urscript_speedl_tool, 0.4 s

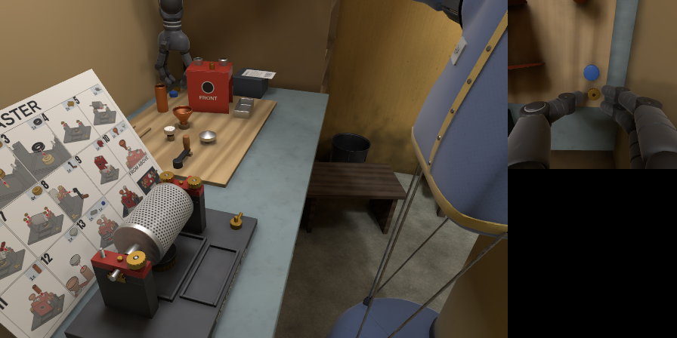R -270 434 1251, -2 100 1, -96 -2 27, 29, tips 0 -27 177, 15 24 178, -15 25 178. Camera 1293, 1 55 84, 100 -3 0

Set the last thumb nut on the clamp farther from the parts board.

speedl(in_tool([-0.004, 0.000, 0.008, 0.00, 0.00, 0.00]), a=5)
rq_move(206)
set_thumb([0.000, 0.000, 0.000])
set_index([0.000, 0.000, 0.000])
set_middle([0.000, 0.000, 0.000])
